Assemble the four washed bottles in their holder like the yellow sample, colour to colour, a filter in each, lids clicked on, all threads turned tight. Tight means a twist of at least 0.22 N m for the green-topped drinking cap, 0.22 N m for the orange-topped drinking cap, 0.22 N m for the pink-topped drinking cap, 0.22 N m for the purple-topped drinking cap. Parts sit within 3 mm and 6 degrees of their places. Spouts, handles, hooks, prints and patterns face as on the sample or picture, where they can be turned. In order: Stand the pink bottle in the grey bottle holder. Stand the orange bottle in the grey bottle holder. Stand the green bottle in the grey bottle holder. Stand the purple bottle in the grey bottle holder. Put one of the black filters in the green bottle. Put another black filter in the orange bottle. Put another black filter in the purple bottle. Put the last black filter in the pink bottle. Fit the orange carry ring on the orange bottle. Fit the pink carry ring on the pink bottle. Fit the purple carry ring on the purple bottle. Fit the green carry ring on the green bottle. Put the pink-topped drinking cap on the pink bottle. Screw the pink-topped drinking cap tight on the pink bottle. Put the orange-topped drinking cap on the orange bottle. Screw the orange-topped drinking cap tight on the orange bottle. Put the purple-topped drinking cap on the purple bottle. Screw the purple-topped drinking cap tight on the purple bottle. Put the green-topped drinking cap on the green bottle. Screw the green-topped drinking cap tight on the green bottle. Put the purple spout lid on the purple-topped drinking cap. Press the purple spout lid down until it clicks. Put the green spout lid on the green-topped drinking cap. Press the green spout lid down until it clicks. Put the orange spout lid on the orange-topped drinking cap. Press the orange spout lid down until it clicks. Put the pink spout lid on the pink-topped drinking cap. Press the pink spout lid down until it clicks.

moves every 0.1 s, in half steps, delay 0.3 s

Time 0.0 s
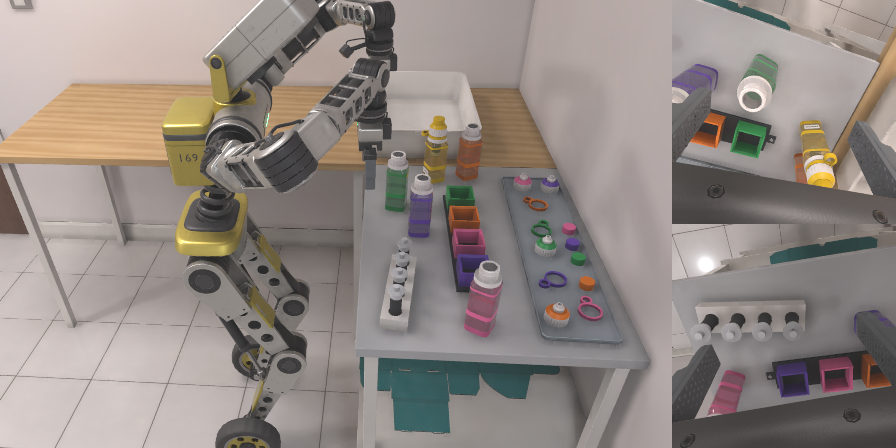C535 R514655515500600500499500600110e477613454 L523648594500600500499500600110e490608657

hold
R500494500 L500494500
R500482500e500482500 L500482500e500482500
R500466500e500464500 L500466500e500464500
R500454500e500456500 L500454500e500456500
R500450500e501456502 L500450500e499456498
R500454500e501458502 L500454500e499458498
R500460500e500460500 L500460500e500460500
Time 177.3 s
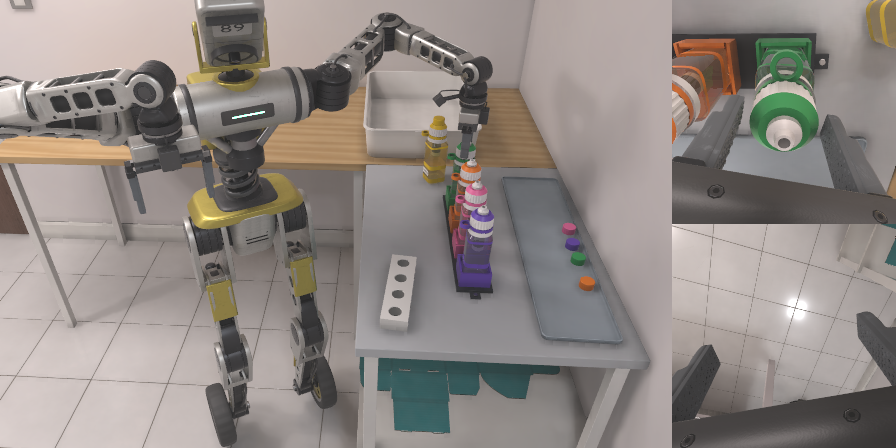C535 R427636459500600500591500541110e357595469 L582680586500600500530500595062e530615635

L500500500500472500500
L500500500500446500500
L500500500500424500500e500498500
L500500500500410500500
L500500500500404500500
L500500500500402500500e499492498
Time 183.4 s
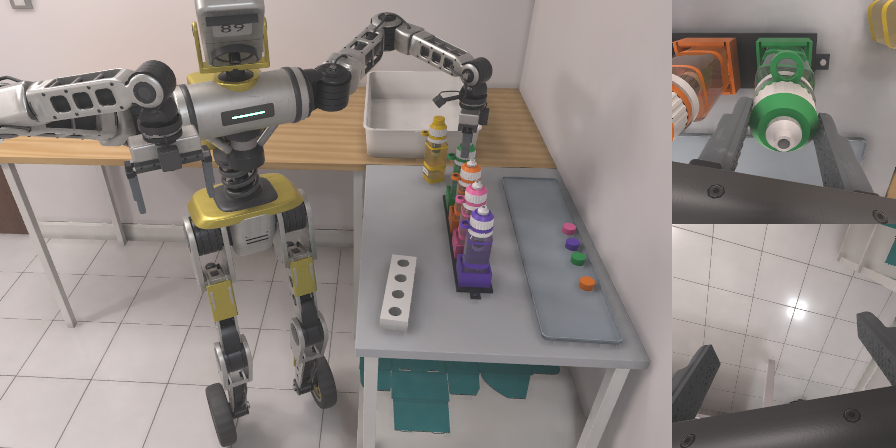C535 R427636459500600500591500541110e357595469 L582680586500600500526500596049e530615635

hold
hold
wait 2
L500474500e498502501
L500446500501498502500e498498501
L505434496501492502500e506494495
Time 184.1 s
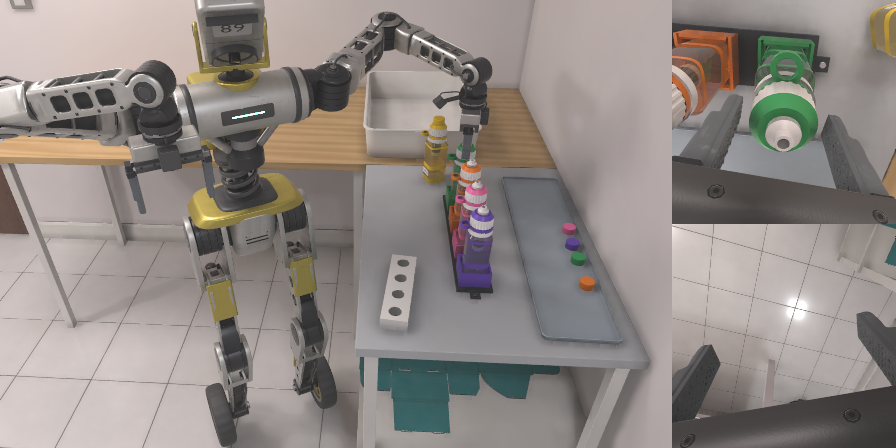C535 R427636459500600500591500541110e357595469 L582680586500600500522500598064e530615635

L514440487502482504500
L532468474502462508500
L546496463500442513483
L554512455498432514500
L557520451497430512500
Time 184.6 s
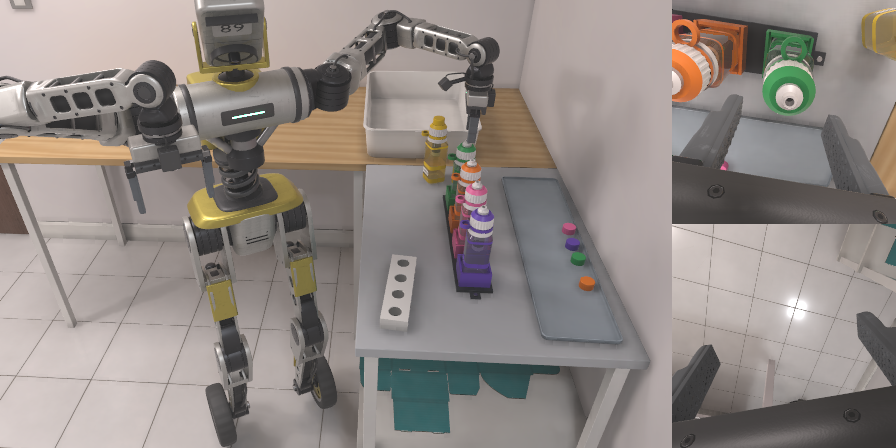C535 R427636459500600500591500541110e357595469 L585667583497600500506500600064e534613632

L557526451495428513500
L557530451493428512500
L558532450492428511500
L560534449489428510500
L562538449488428508500
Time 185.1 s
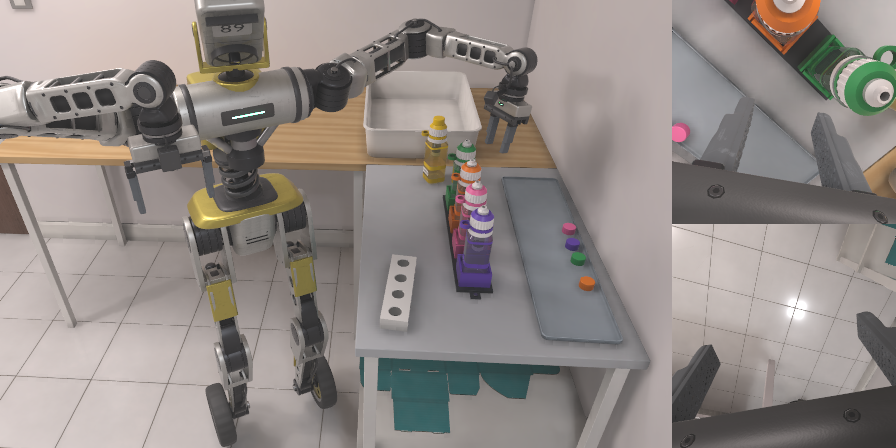C535 R427636459500600500591500541110e357595469 L601672570486598490443500582047e550617618

L562542449487430506500
L563544450486430504500
L565548450486428502500
L567552451485428501500
L567556451486428498500
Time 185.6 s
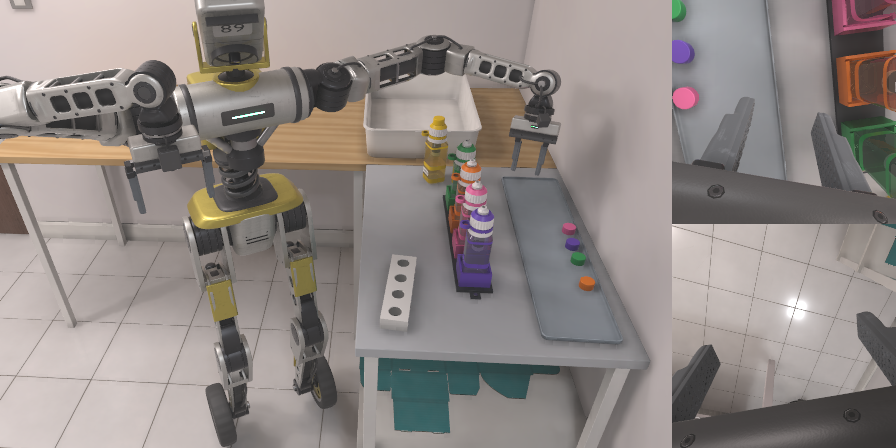C535 R427636459500600500591500541110e357595469 L618683556491595470404500528047e559624606

L568560452485428496500
L567564455486430493500
L566568458488432493500
L562570462489438492500
L548560471491452491500
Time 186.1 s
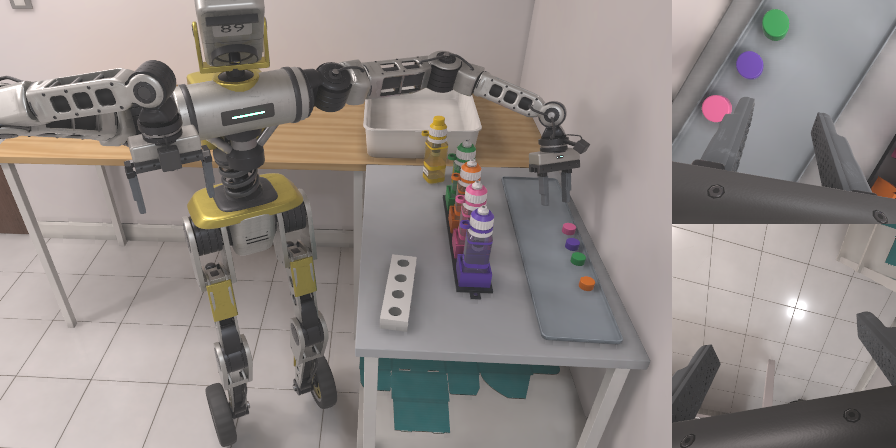C535 R427636459500600500591500541110e357595469 L636699543516590459408499462047e564631595

L533544480494466492500
L517524490497482495500
L505508497499494498500
hold
L500498500
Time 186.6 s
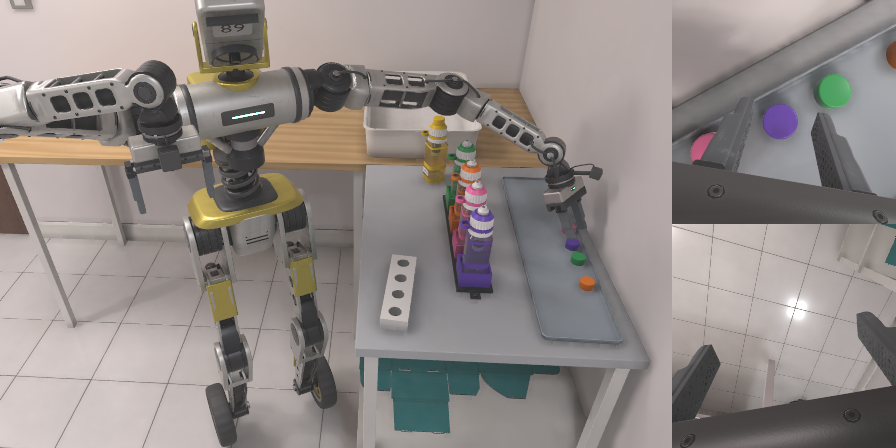C535 R427636459500600500591500541110e357595469 L647713536537586464430500429047e566640584

L499502498
L497514499e503500492
L497528499
L497528499
L498524501
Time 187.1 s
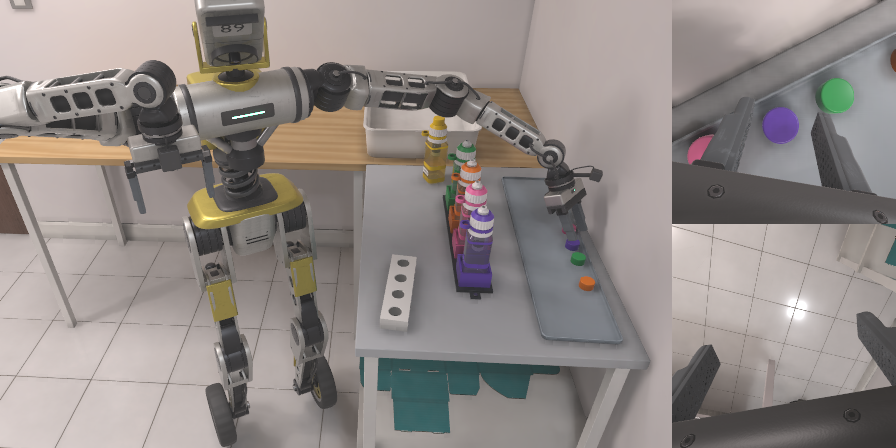C535 R427636459500600500591500541110e357595469 L647714536537586464430500428047e566640583

L500514500
hold
L500500500
L500500500500500500478
hold
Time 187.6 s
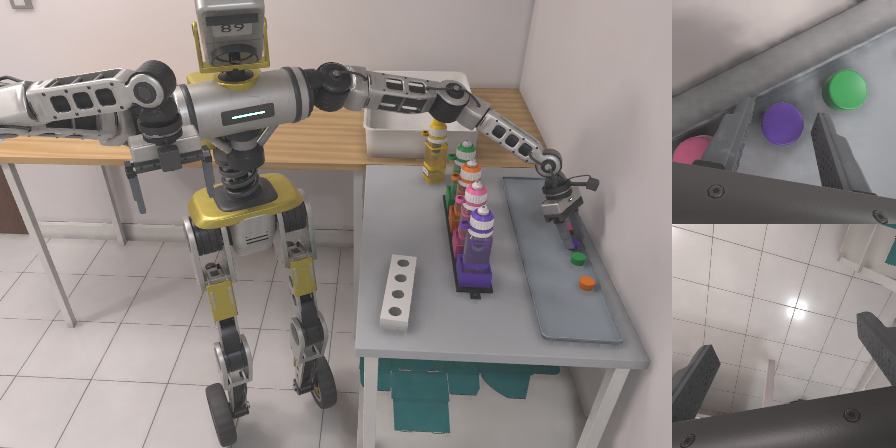C535 R427636459500600500591500541110e357595469 L647720535537586464430500428047e566642581

hold
hold
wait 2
L497472499500500500490
L492442497
L473422490
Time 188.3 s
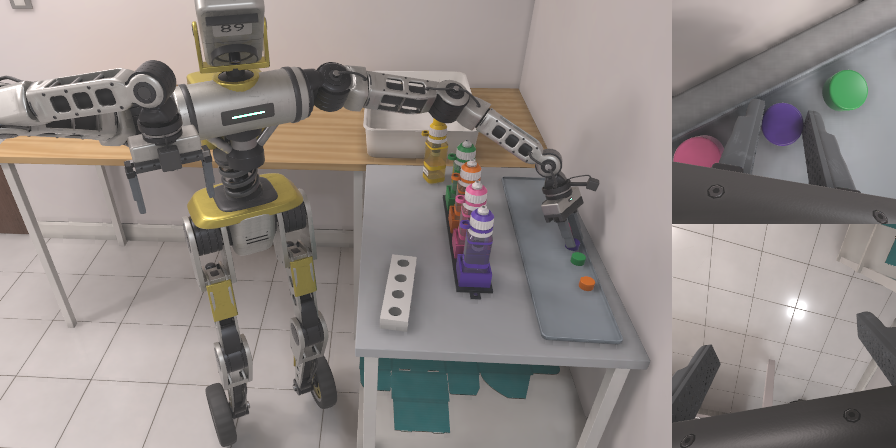C535 R427636459500600500591500541110e357595469 L647719536537586464430500428032e566642581

L449416480
L434416473
L427422468
L424426465
L423428463
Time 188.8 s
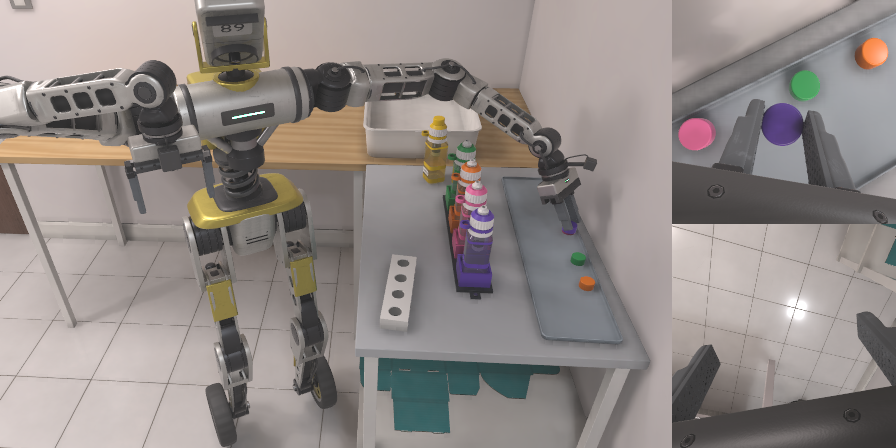C535 R427636459500600500591500541110e357595469 L637700532537585464430500428032e564630596

L421432464
L419434463
L414438463
L413442461
L411448460
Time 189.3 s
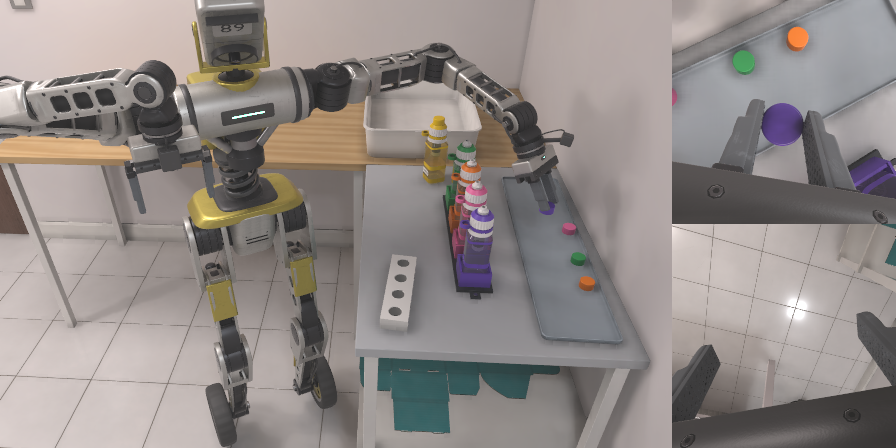C535 R427636459500600500591500541110e357595469 L616680522537585464430500428032e560625605

L408452459
L408460459
L411472460
L425486467
L443496474
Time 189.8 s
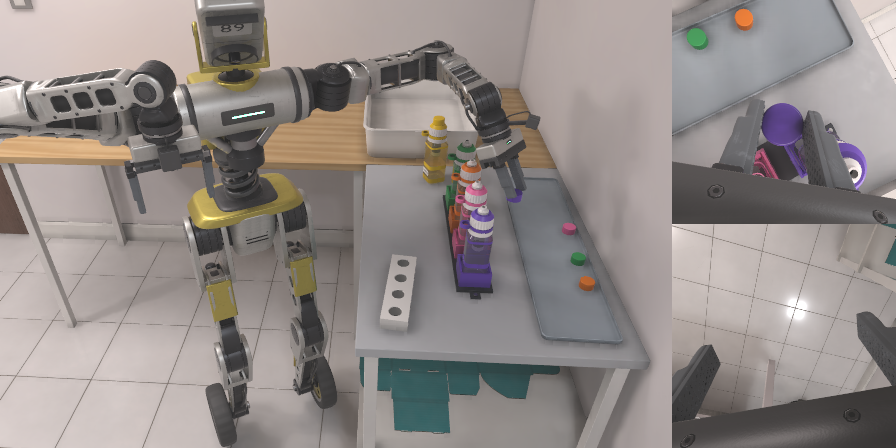C535 R427636459500600500591500541110e357595469 L591666512537585464430500428032e561625603

L469502486
hold
hold
hold
L498512501
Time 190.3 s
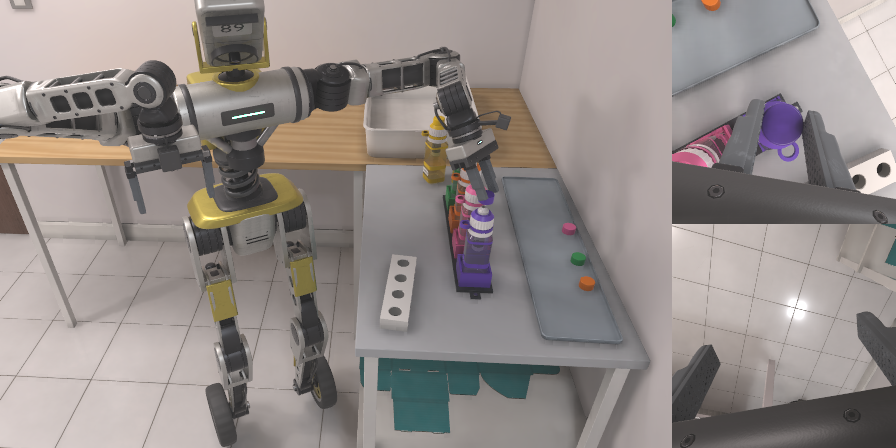C535 R427636459500600500591500541110e357595469 L578664506537586464430500428032e563627597

L497524499
L497532499
L498534501
L500524500
hold
hold
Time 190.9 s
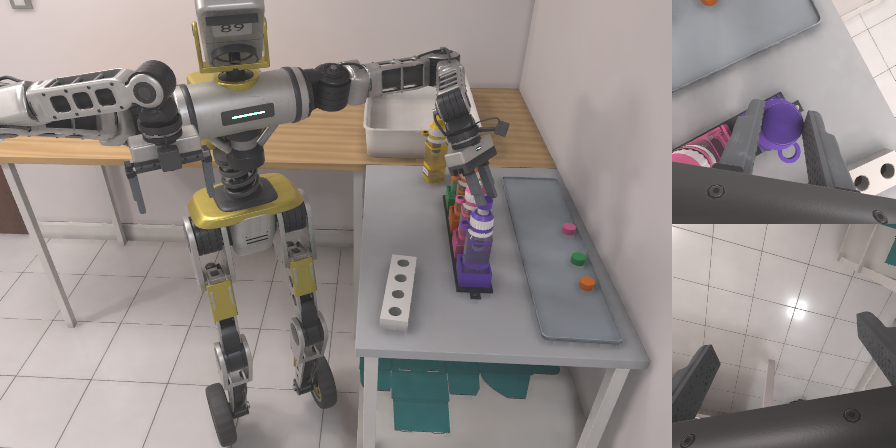C535 R427636459500600500591500541110e357595469 L578670506537586464430500428032e563627598

hold
L500502500500500500513
hold
hold
hold
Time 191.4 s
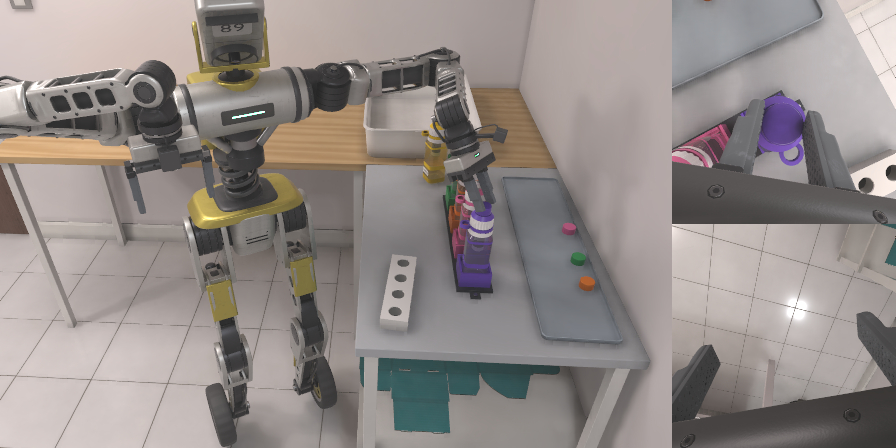C535 R427636459500600500591500541110e357595469 L578672506537586464430500428045e563627598

L500496500508500507500
L501492502520500519500
L498490501530500530500
L495492503536500538500e520508431
L493494503538500539500e517504428
L495496504533500533500
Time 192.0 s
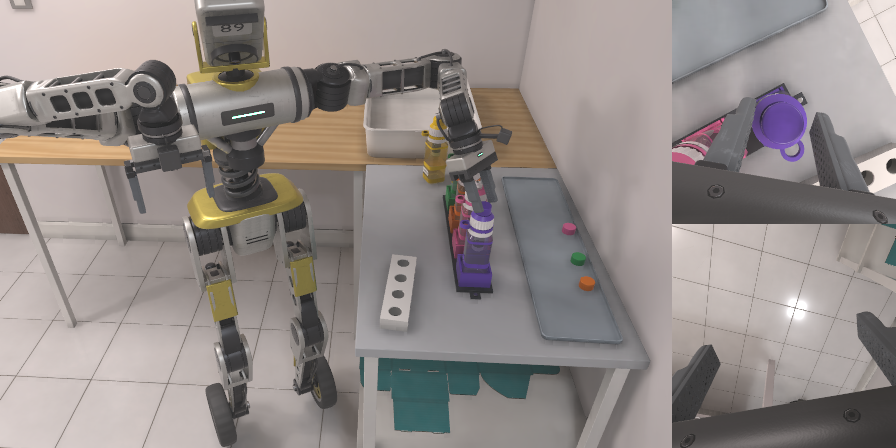C535 R427636459500600500591500541110e357595469 L578671506528592473430500428045e565629591

L495498504524500522469
L496500502511500510500
L500500500
hold
L500504500
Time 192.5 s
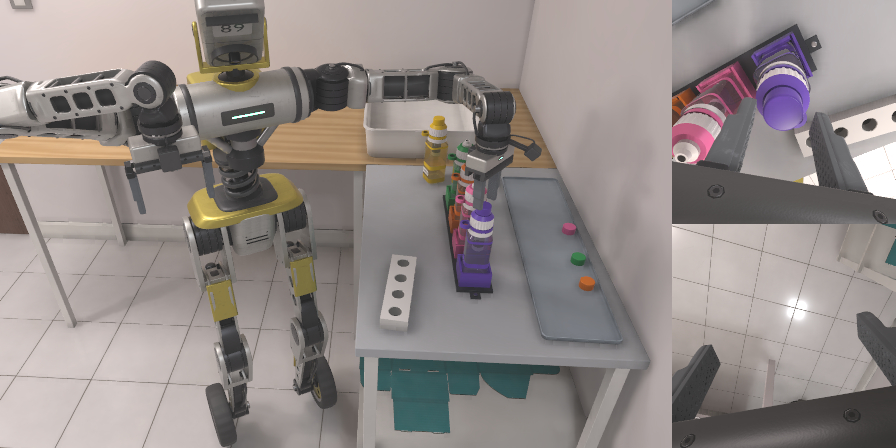C535 R427636459500600500591500541110e357595469 L577669507500600500430500428016e568630577

L500510500
L501514502
L500516500
L500522500
L500532500
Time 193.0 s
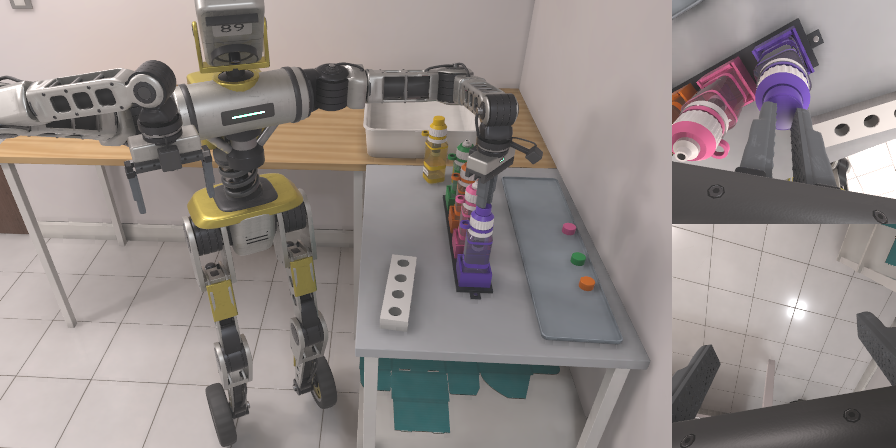C535 R427636459500600500591500541110e357595469 L577671507500600500430500428014e568630577

L503538501
L503544501
L501546502
L501548502
hold
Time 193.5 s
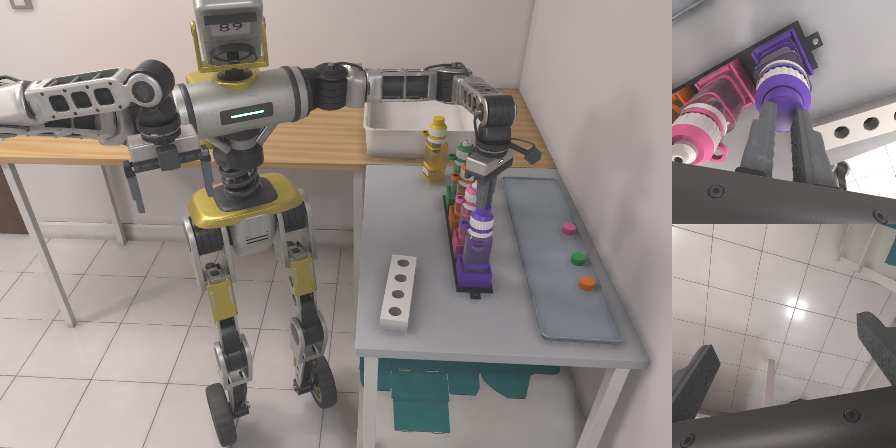C535 R426636460500600500591500541110e357595469 L576671507501600499430500428014e568631578

hold
L502522499
L502500499
L502492499
L498490501498500501531
L498492501
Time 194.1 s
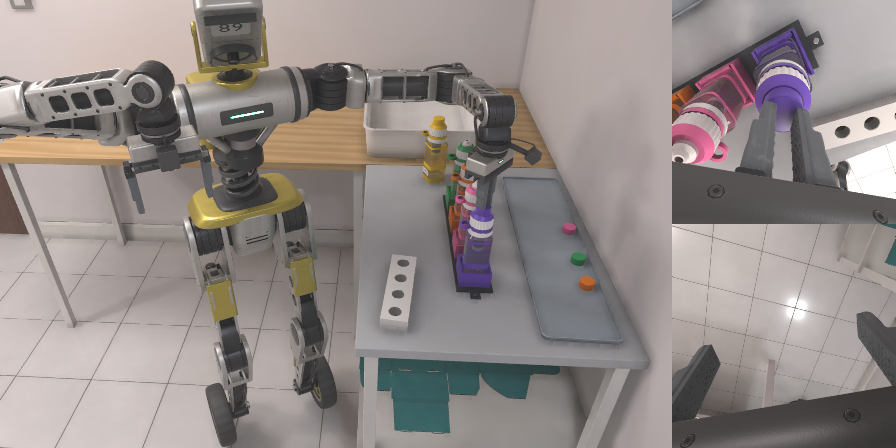C535 R427636459500600500591500541110e357595469 L577671507500600500430500428014e568631577

hold
hold
L500502500
L500512500
L500524500
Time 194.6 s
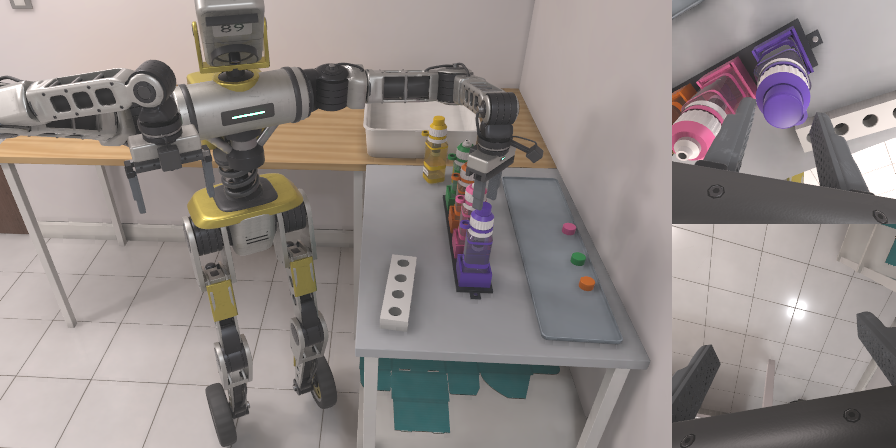C535 R427636459500600500591500541110e357595469 L577669507500600500430500428045e568630577

L500518500
L500506500
hold
L500500500502500499483
hold
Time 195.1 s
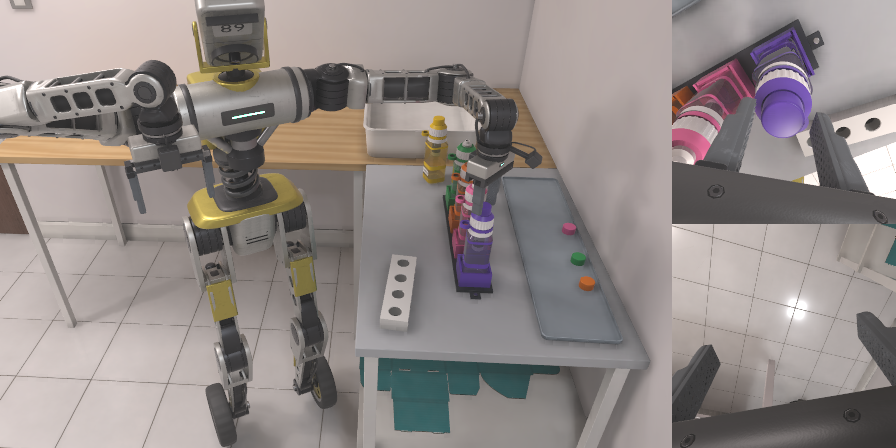C535 R427636459500600500591500541110e357595469 L577673507500600500430500428045e568631578

L500502500500500500500
hold
L500498500500500500494
L500490500
L500488500
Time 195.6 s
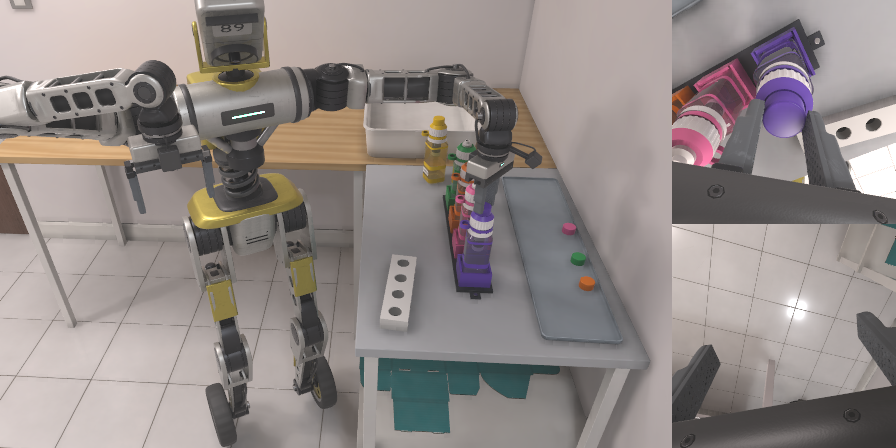C535 R427636459500600500591500541110e357595469 L577673507500600500430500428032e568631577

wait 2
L500498500
hold
L500500500
L500506500
L500508500
L500506500
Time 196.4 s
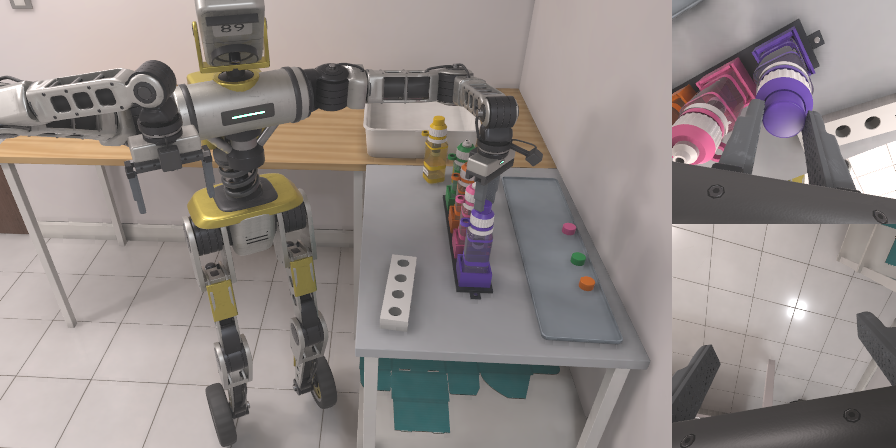C535 R427636459500600500591500541110e357595469 L577671507500600500430500428032e568631577

L500504500
hold
L500502500500500500515
hold
hold
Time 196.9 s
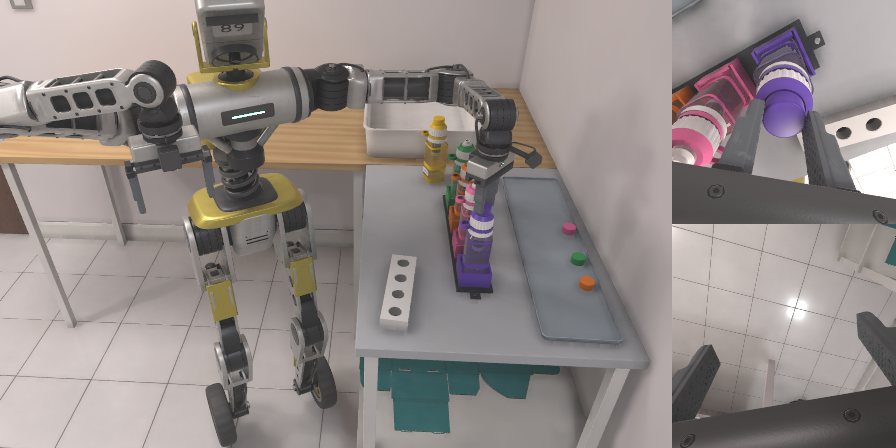C535 R427636459500600500591500541110e357595469 L577673507500600500430500428032e568631577

hold
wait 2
L500474500
L505452502499498498500
L529462506495494494500
L558488510491488491500
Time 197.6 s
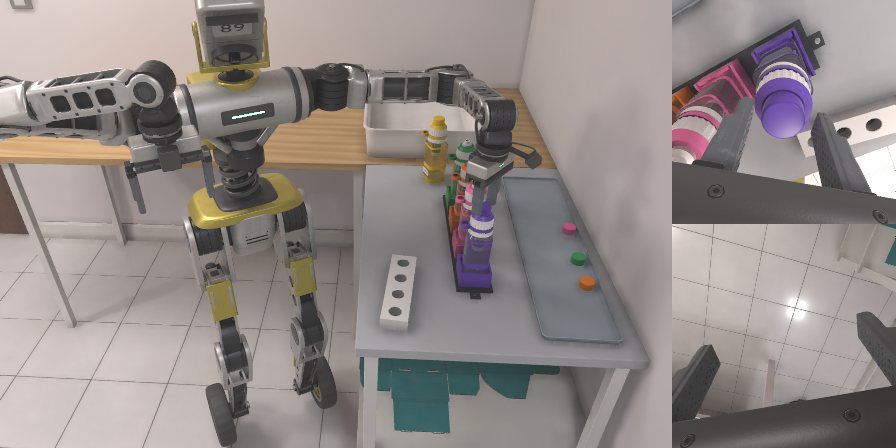C535 R427636459500600500591500541110e357595469 L577671507500600500430500428047e568631577

L585514515487482486500
L597534518485478483500
L600548519487478482500
L598554520487478482500
L596558521489480481500
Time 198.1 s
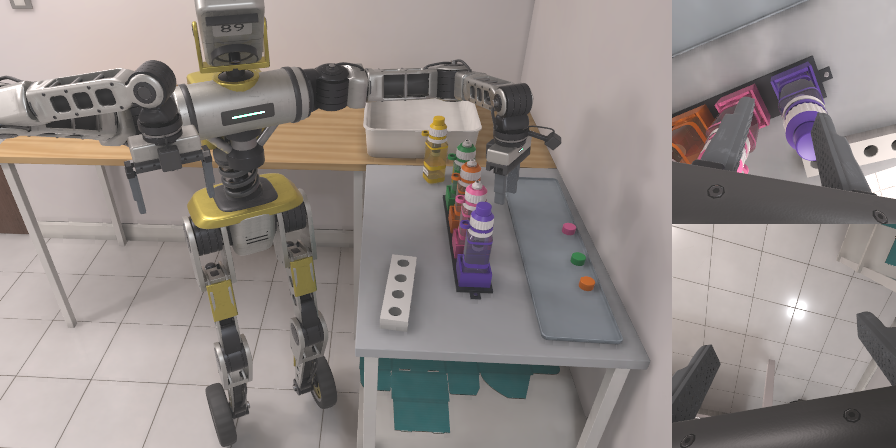C535 R427636459500600500591500541110e357595469 L594669510511599492440500420047e567630582

L593562520489480481500
L590566517491480480500
L588570518491480480500
L584572518491482482500
L579576518494484483500
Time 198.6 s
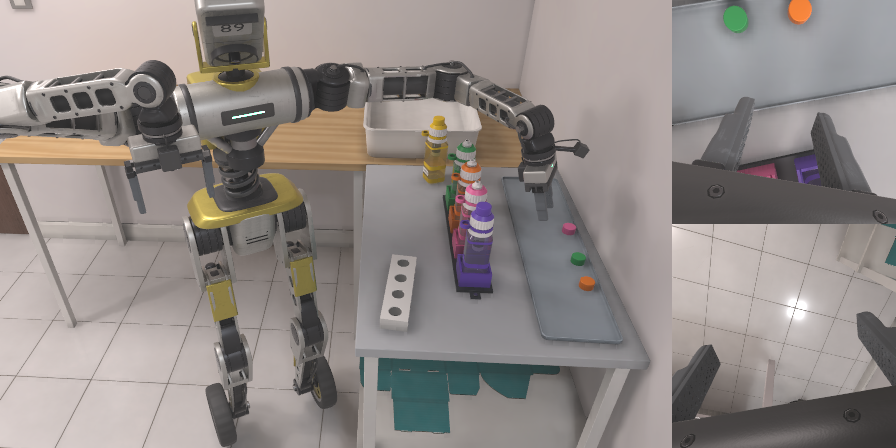C535 R427636459500600500591500541110e357595469 L620686516529595486457500410047e566632585

L573580514494484483500e501524469
L566578513495484485500e501528460
L553566510496488486500e499530461
L537552507498492490500
L517530503
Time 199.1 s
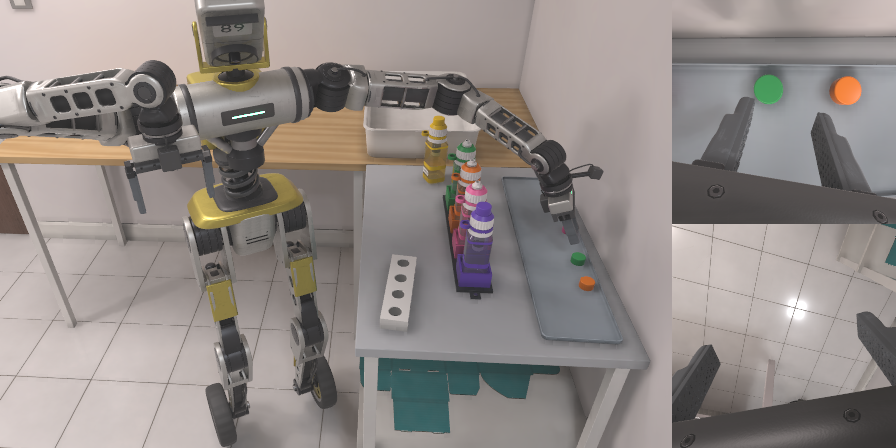C535 R427636459500600500591500541110e357595469 L641706521546588487472500404047e567639578

L504510500
hold
hold
hold
hold
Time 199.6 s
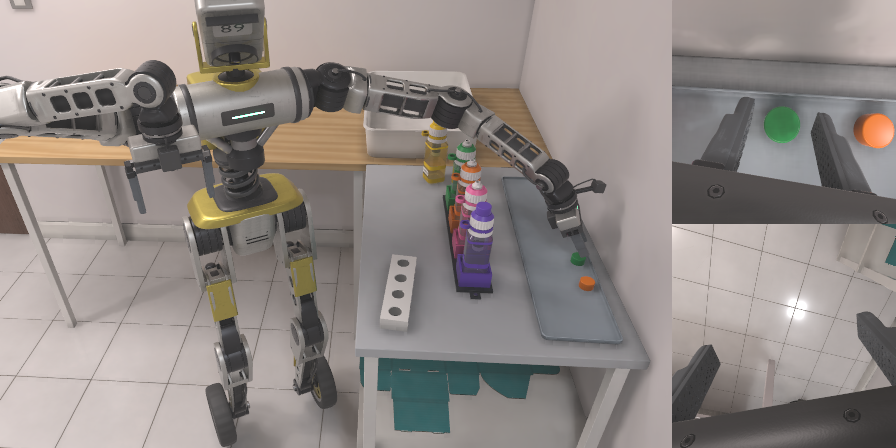C535 R427636459500600500591500541110e357595469 L646713522550586487475500403047e567643573

L499500498
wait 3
L499516498
L498530496
L498532496
L500524500
hold
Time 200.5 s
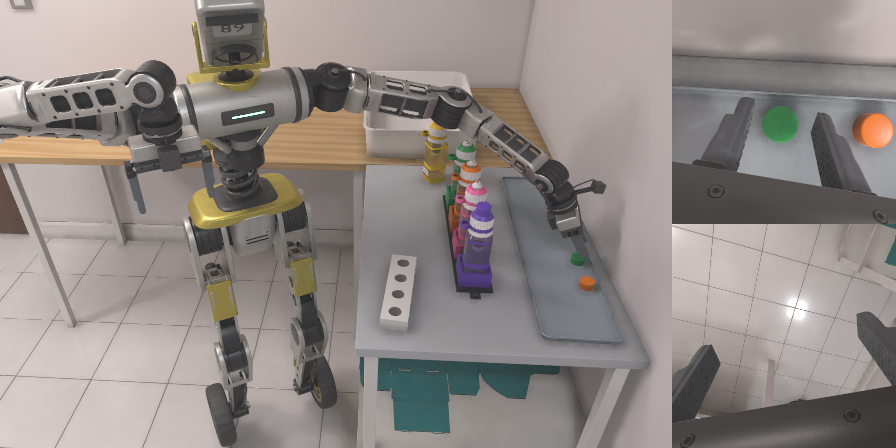C535 R427636459500600500591500541110e357595469 L645715521550586487475500403047e566644572

L501504502
hold
L500500500500500500478
hold
hold
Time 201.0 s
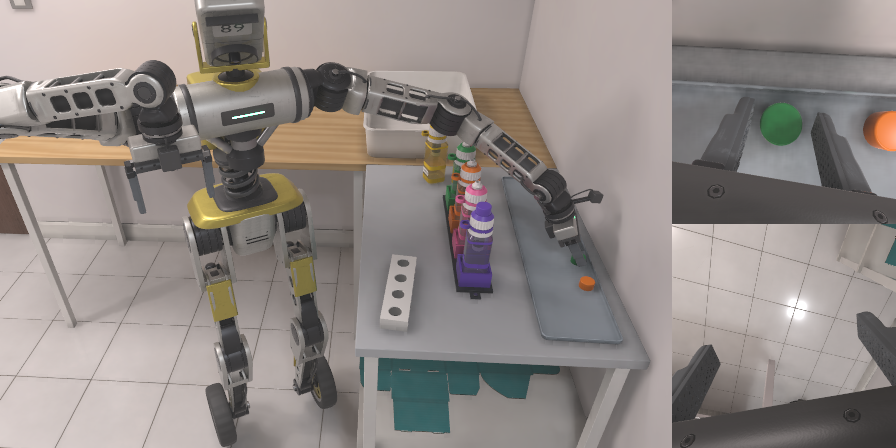C535 R427636459500600500591500541110e357595469 L646720521550586487475500403047e566646570

hold
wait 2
L498472501500500500490
L494444505500498500500
L479428525500488500500
L461424543500480500500
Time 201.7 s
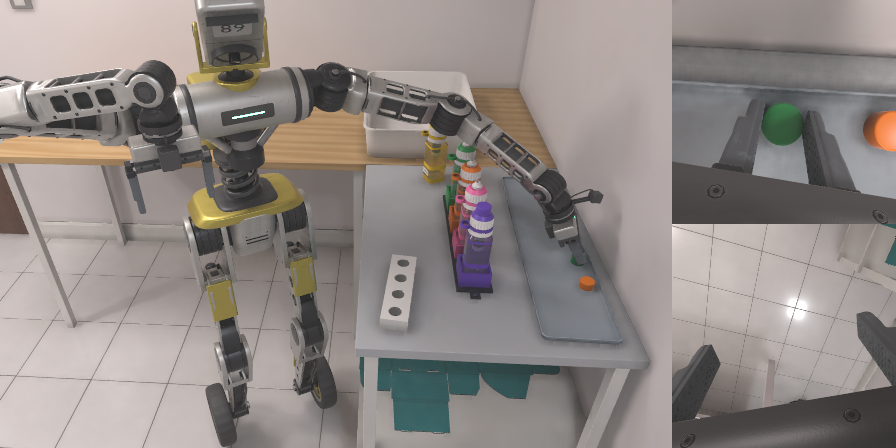C535 R427636459500600500591500541110e357595469 L645717521550586487475500403032e566645572

L450424557500474500500
L443428562500472500500
L439432567501470502500
L438436569499468503500
L438438569501468502500
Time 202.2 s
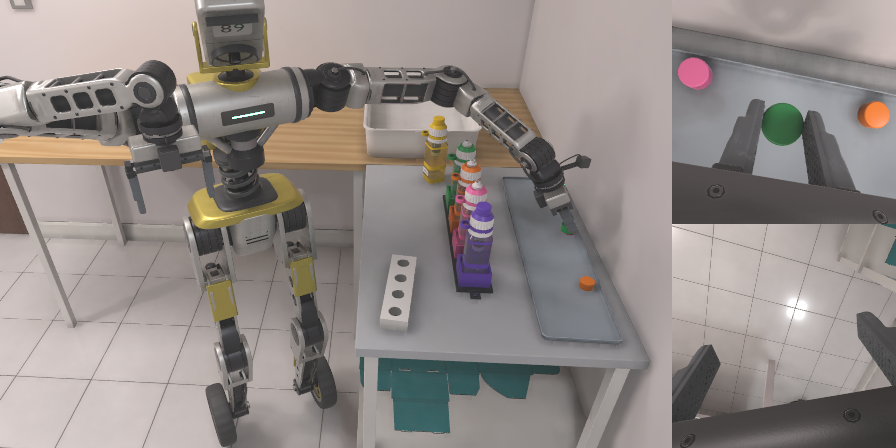C535 R427636459500600500591500541110e357595469 L635697533552585497493500400032e565632591

L436440570501468502500
L434444571500466500500
L432446572500466500500e465476556
L430448573501466502500
L429452575501464502500
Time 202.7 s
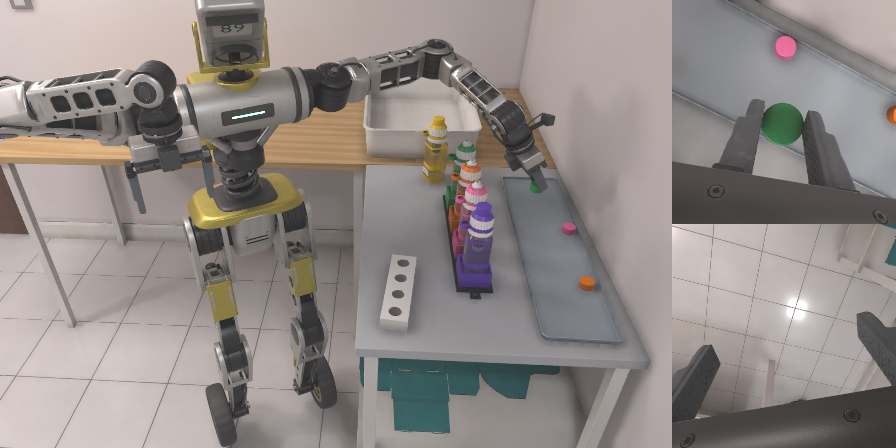C535 R427636459500600500591500541110e357595469 L617680552551585512523500403032e557622609

L428458578501464502500
L426462577501464502500
L424468578501464502500e449486546
L427476574499464503500e446492545
L440490564499470503500
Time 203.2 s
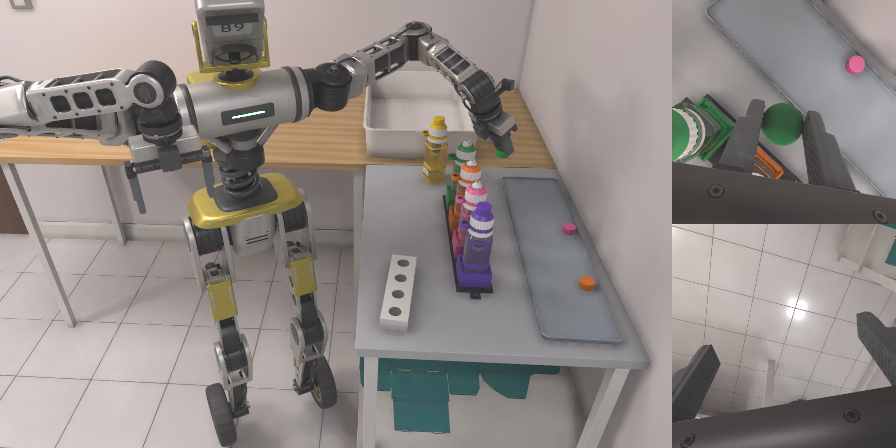C535 R427636459500600500591500541110e357595469 L598667572544585527553500415032e545616623

L454498548501478502500
L474502525501488502500
hold
hold
hold
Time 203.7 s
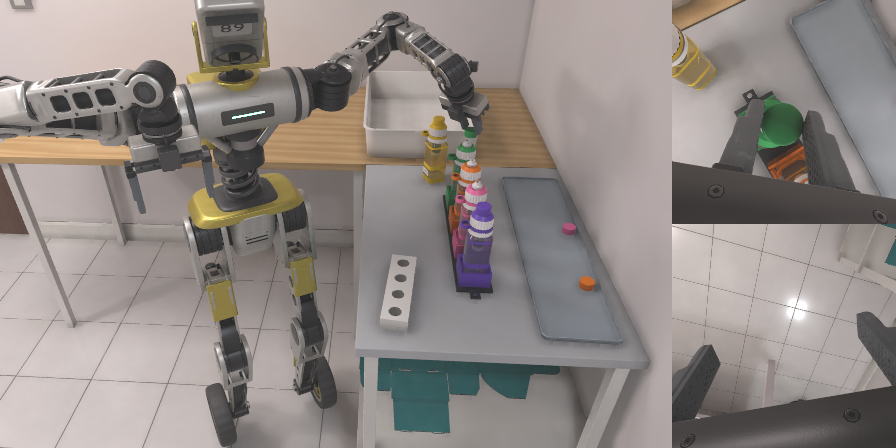C535 R427636459500600500591500541110e357595469 L583664587536586537571500430032e534614632

L500500500
L500502500
L500516500
L498530501
L498534501
L500528500
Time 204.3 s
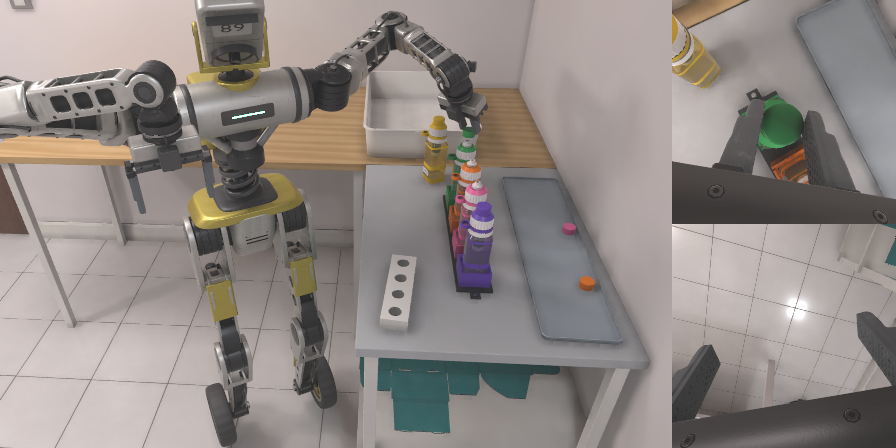C535 R427636459500600500591500541110e357595469 L583666587536586537571500430032e534614632

L499516498
hold
hold
hold
hold
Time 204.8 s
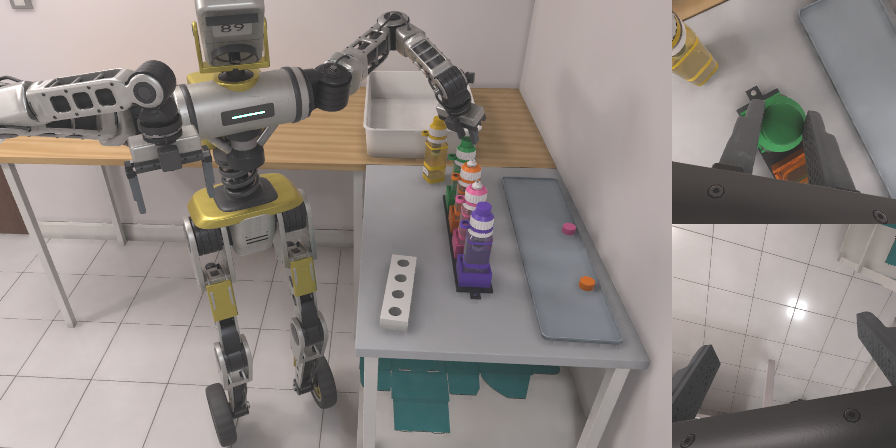C535 R427636459500600500591500541110e357595469 L583671587536586537571500430032e534614632

hold
L501502502
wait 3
L503502501500498500513
hold
L500500500500500500500
hold
L500496500494500505500
L499492498482500517500
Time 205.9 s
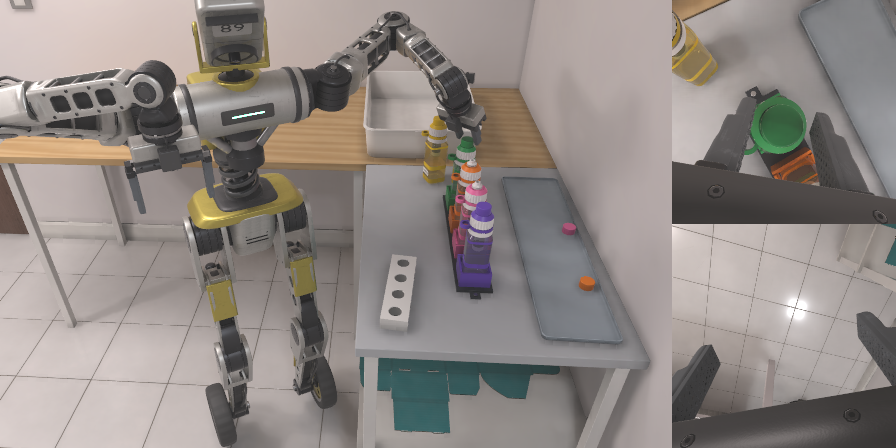C535 R427636459500600500591500541110e357595469 L584672587536586537572500431045e534614632

L498490496470500530500e481518516
L496492497461500538500e483526515
L496496495461500538500e488526512
L496498495467500533500
L496500495477500522469
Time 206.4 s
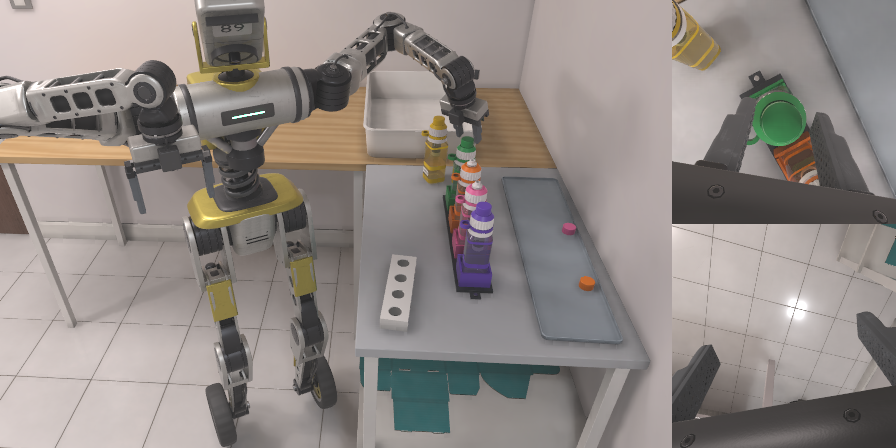C535 R427636459500600500591500541110e357595469 L583670586521595522572500431045e531617635

L498500496489500510500
L500500500
hold
L500504500
L500508500
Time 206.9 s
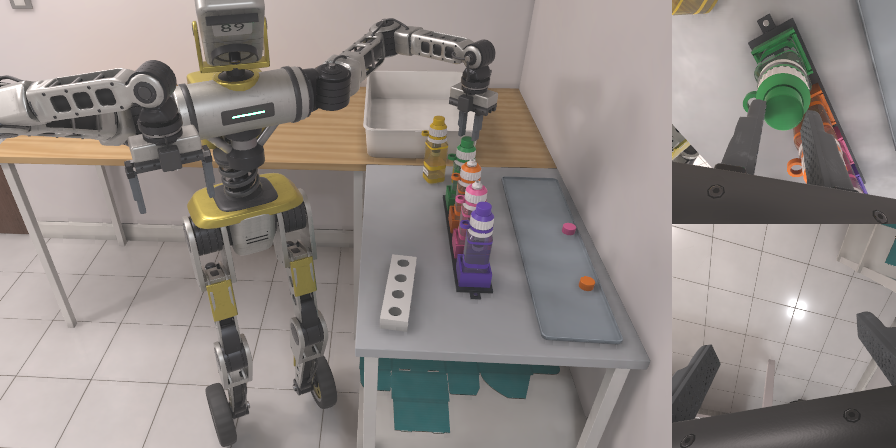C535 R427636459500600500591500541110e357595469 L582670585500600500572500430014e530620635

L499512503
L499512503
L500516500
L500522500
L501526502
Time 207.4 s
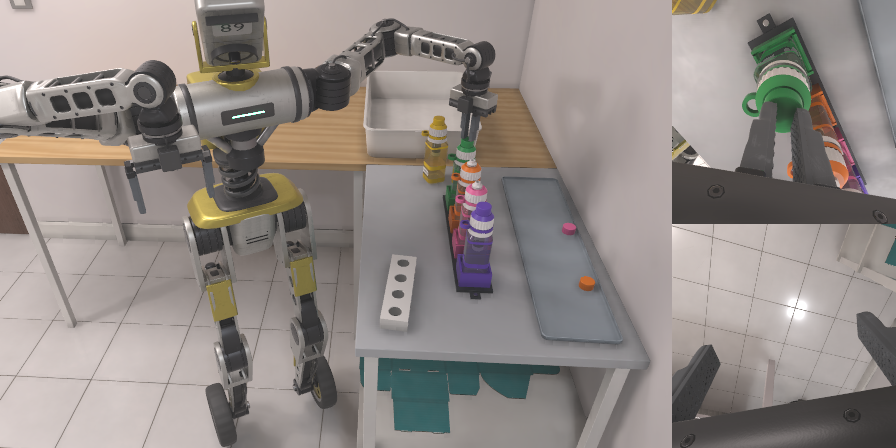C535 R427636459500600500591500541110e357595469 L582671586500600500572500430014e530620636

L501528502
L501530502
hold
hold
L501514502
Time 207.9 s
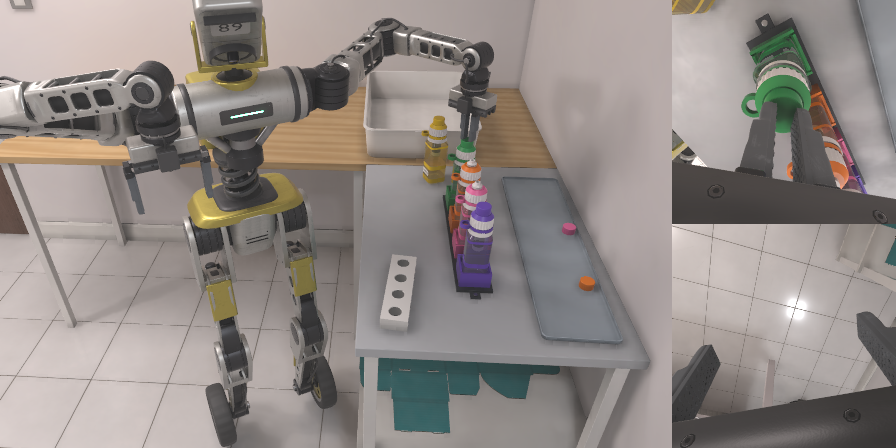C535 R426636459500600500591500541110e357595469 L582671585501600500572499431014e530620636

L501500502
L501494502
L500492500500500500531
L497492499
Le502506499
hold
